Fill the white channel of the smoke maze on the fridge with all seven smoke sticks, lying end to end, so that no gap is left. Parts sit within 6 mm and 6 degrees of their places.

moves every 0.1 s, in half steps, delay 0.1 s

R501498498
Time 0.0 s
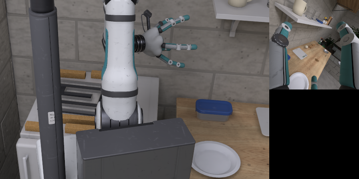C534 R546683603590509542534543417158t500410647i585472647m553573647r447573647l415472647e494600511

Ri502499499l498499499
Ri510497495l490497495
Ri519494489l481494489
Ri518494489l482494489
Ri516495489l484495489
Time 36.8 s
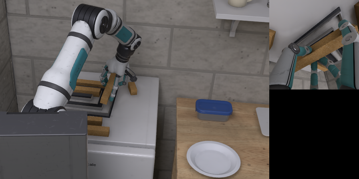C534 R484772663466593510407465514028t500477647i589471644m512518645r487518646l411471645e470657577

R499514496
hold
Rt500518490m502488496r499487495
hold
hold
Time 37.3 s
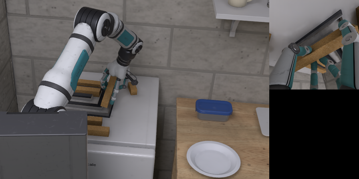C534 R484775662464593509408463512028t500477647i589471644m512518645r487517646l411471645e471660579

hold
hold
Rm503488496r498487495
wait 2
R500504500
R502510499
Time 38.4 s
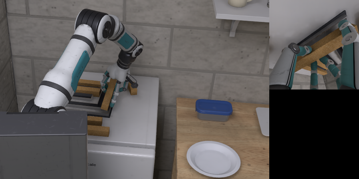C534 R484779663464593509408463512029t500476647i589471644m513517646r487517646l411471645e472662580

R499512498
R499506498
R502500493500498500500
R501498489499496496500t500519489m503488495r496488496
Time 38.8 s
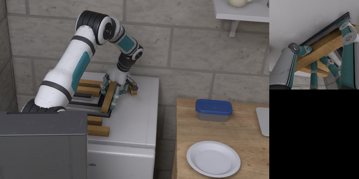C534 R484782663464593509408463512029t500476647i589471644m514517646r487517646l411471645e472664581

R496500493497498482500
R489502499496500470500
R488506501494502471500
R490510501493502477500
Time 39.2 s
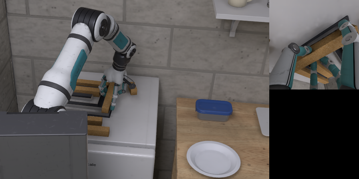C534 R483783662477597507403477511029t500477646i589471644m514518646r486517646l411471645e469661581

R494512502494500487500
R499512502495500495500
hold
R499500498498500501500
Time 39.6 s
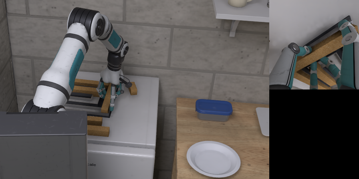C534 R483786663485599503402485513029t500477646i589471644m514518646r486517646l411471645e465662583

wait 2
Rt500514492m501491497r498491497
Rt500505498m501497499r499497499
Rt500499500m501500500r500501500
Rm501501500r499501500
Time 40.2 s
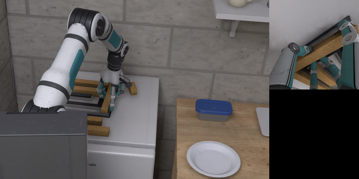C534 R482786662485599502402485513030t500476646i589471644m514518646r486517646l411471645e465663583

hold
Rt500500499m501501500r499500500
Rt500498500i502500499m502502500r498502500l498500499
Rt500496500m503504500r496504500
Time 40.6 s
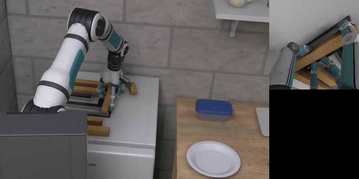C534 R482786662485599503402485513034t500474647i589471644m515519646r485519646l411471645e465663583

Rt500496500m502503500r497503500
Ri509497495r498503500l490497495
Rt500499500i512496493m501502500l485495491
R501490498i516494490l484494489
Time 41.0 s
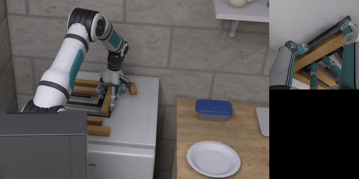C534 R482786662485599503402485513042t500470647i593470643m517523646r482522646l407470644e465663583

R502478499502500499500i511496493r500501500l488496490
R504462501507498496500i509497493m500501501l492497493
R509452504514496490500i506498495l495498495
R519454509526494480500l497499497
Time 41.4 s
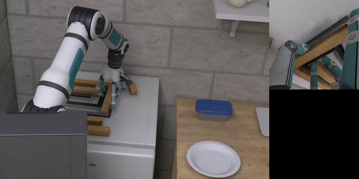C534 R483781663486599505402486512044t500470647i608465633m518524646r482524646l391465632e465660581

R527460513536494473500
R534466517540492466500
R544470523540488464500
R559474533526482468500l499500500
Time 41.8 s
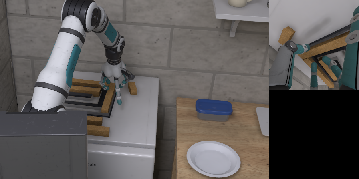C534 R489773667503596528400502505044t500470647i613463629m518524647r482524646l388464629e462649574

R572478542513478473500
R570490543505478480500
R557502534500482485500
R536510519498490492500
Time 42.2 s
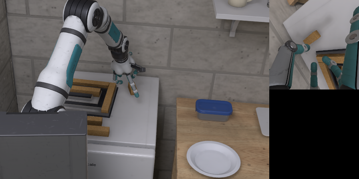C534 R503769676516589542403521491044t500470647i613463629m518524647r482524646l387463629e464650574

R519514509499494496500
R507510502
hold
hold
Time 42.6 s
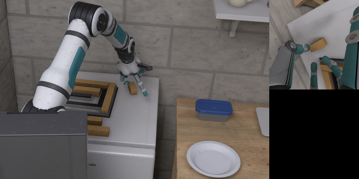C534 R508771680517589542404525485044t500470647i613463629m518524647r482524646l387463629e467655577

R500500500494502500500
R501504504485502500500
R502510506478502502500
R502514508474502503500
